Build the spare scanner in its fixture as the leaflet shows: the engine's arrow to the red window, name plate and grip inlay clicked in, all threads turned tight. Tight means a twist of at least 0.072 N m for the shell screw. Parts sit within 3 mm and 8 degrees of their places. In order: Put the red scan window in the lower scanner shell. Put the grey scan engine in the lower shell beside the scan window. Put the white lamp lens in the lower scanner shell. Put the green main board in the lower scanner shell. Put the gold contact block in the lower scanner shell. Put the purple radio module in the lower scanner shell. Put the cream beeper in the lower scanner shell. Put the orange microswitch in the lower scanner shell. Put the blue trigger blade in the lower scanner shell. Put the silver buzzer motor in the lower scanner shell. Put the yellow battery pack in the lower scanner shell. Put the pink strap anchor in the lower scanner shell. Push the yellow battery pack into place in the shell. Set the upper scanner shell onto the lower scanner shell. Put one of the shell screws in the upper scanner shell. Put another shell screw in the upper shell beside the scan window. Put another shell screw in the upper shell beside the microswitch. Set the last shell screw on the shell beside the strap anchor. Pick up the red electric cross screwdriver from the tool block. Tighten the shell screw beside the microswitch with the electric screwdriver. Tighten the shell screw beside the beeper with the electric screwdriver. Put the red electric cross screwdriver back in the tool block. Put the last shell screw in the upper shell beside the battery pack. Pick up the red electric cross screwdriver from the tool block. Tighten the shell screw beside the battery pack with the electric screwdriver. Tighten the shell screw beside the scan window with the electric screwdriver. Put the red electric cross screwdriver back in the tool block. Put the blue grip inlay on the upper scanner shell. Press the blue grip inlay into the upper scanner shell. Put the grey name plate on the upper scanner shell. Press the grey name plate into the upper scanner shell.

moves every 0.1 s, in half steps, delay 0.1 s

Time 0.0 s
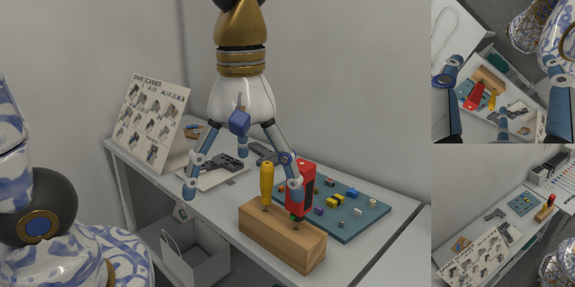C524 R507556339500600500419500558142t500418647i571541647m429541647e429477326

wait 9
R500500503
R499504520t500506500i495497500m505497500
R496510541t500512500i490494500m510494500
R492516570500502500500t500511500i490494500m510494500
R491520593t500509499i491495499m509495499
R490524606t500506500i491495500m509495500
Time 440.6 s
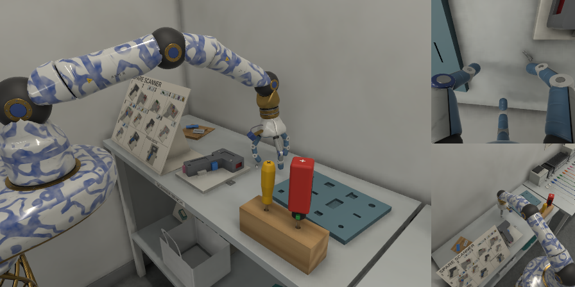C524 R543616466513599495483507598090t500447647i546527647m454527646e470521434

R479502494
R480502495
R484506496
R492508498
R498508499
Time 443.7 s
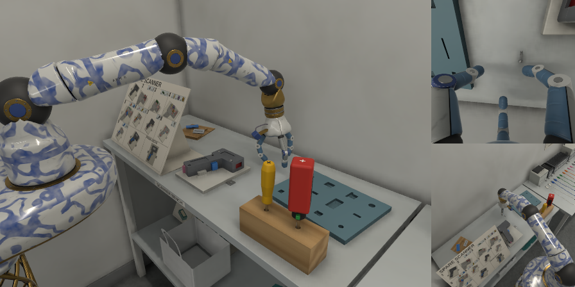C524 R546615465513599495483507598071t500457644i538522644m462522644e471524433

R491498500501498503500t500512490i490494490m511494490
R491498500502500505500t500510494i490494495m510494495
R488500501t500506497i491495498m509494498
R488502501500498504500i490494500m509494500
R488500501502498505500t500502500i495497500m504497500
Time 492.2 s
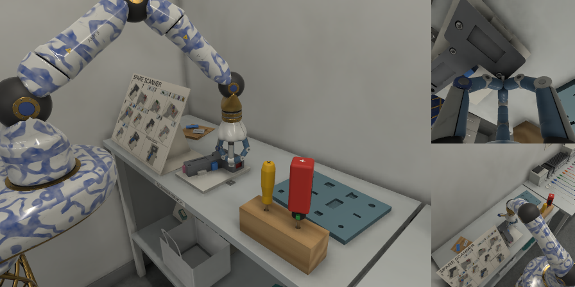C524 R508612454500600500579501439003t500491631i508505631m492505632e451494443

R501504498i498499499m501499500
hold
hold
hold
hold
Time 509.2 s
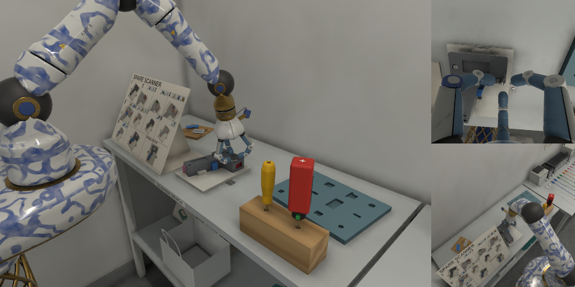C524 R509609457513598513527509404030t500477633i520512632m480511633e447488440

R533506505
R530512511
R520512514
R511508514
R504504509
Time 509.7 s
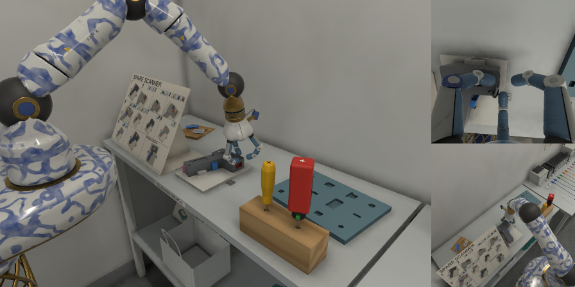C524 R516611459512598512527509404030t500477633i520512632m480511633e450493442

hold
hold
hold
hold
R499500502
R498500504
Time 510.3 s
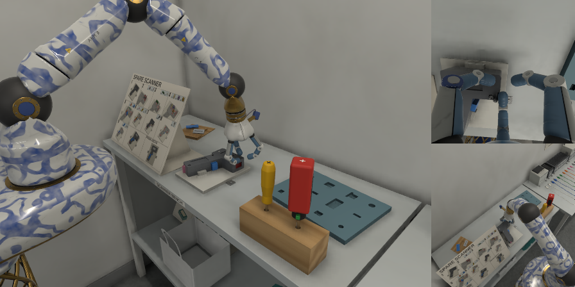C524 R517612460513598513527509404030t500477633i520512632m480511633e451494442

R498500504
R498498504
R500498504
R500498504
R498500504
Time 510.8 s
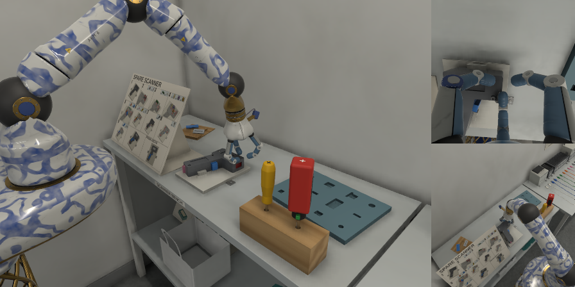C524 R516612461513598513527509404030t500477633i520512632m480511633e450494443

hold
hold
hold
hold
hold
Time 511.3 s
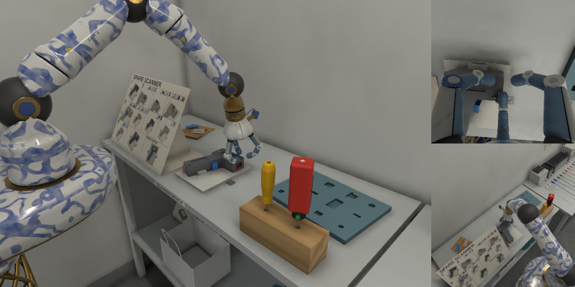C524 R516612462513598513527509404030t500477633i520512632m480512633e450494443

hold
hold
hold
hold
hold
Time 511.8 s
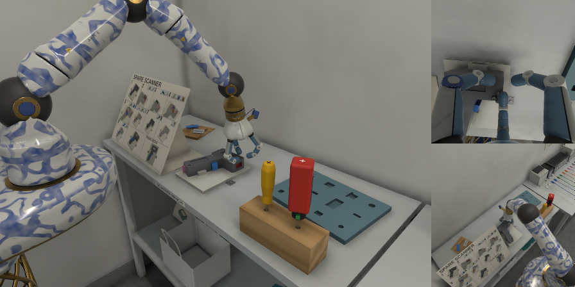C524 R516612462513598513527509404030t500477633i520512632m480512633e450494443

hold
R499498502
R496498503
R496498503
R498500504
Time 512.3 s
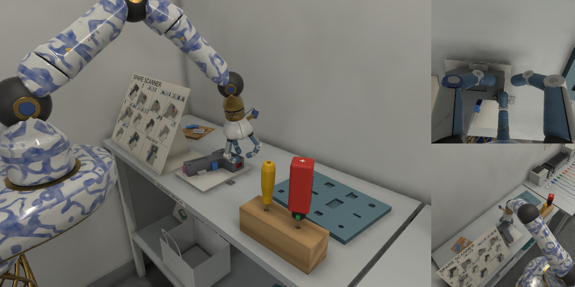C524 R516611462513598513527509404030t500477633i520512632m481512633e450494443

R499498502
R500496500
R497494496
R493494492
R485494486
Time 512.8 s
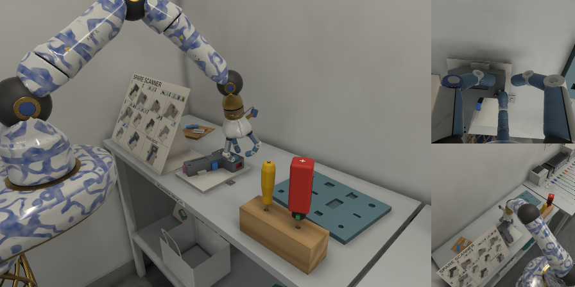C524 R515610462513598513527509404030t500477633i520512632m480512633e449493443

R478496482
R479500485
R484504487
R490508493
R495508497
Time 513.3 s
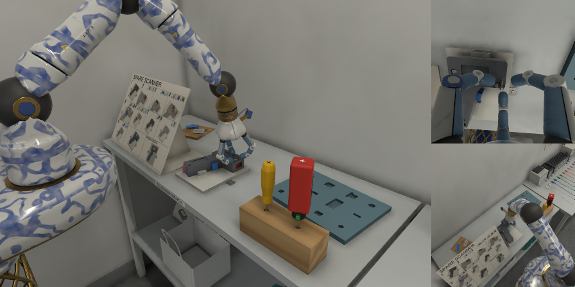C524 R510610458513598513527509404030t500477633i520512632m480511633e448489441

R498506499
R500502500
hold
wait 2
R503502499
R505504498
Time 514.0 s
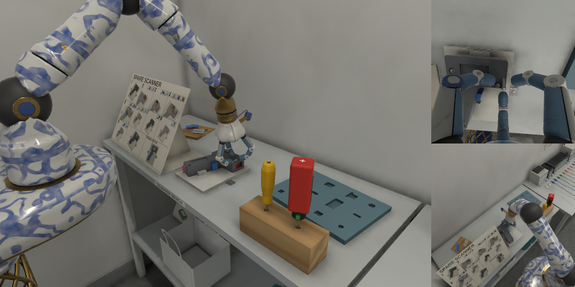C524 R510611458513598513527509404030t500477633i520512632m480511633e448490441

R506502501
R505500503
R504500504
R504500506
R504498506
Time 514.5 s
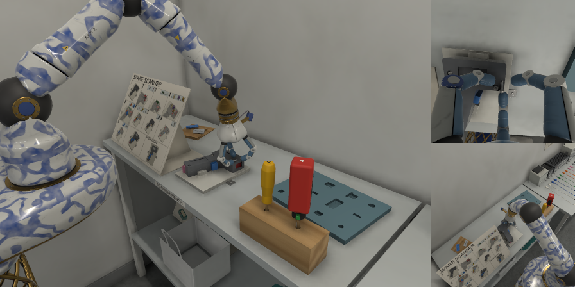C524 R511612459513598513527509404030t500477633i520512632m480511633e449491441

R504498504
R503500504
hold
hold
hold
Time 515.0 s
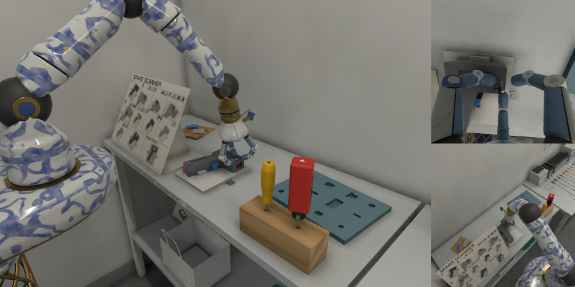C524 R512612460513598513527509404030t500477633i520512632m480511633e449491442

hold
R502500501
R504500504
R506500505
R506500505
R504500504
R504500504
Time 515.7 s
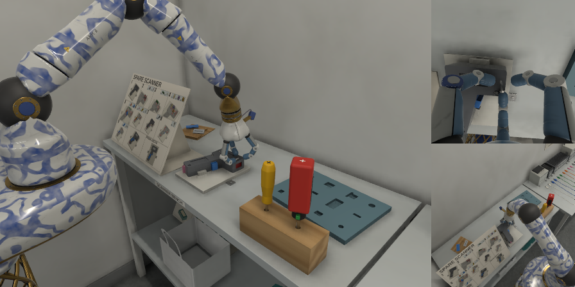C524 R513612461513598513527509404030t500477633i520512632m480512633e449492443

hold
hold
hold
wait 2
R504500502
R505500503
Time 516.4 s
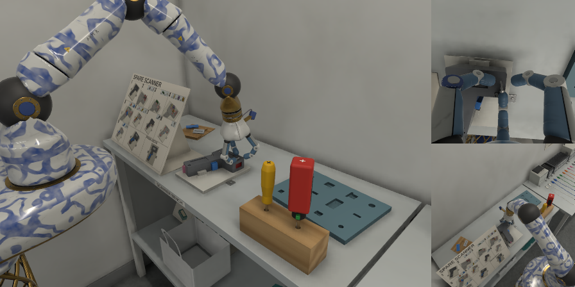C524 R514612461513598513527509404030t500477633i520512632m480512633e449493443

R506500505
R504500504
hold
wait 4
R499498497
R496498494499498502500
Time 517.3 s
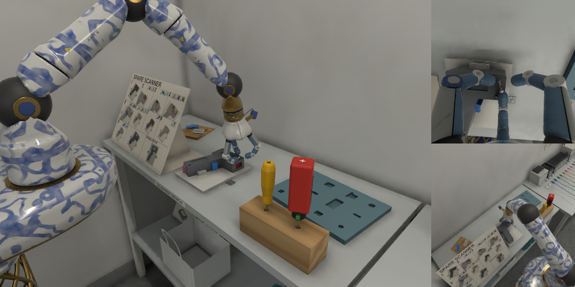C524 R515612462513598513527509404030t500477633i520512632m480511633e450494443

R493496492493488505500
R492496494486478511500
R489498495481472515500
R489502495482474513500
R493502496489484508500
